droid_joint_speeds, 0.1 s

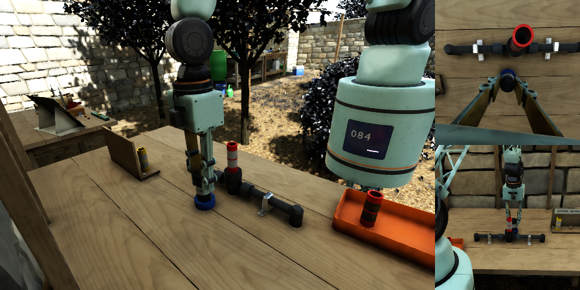R joints 24 46 120 -1 14 -14, 627 -270 81, 0 0 -100, 16 99 0, 40. Torso joints 241. Camera 944 116 411, -64 -65 -42, -69 72 -5

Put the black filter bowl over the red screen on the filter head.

[0.00, -0.20, -0.01, 0.01, 0.20, -0.23, 0.82, 0.000]
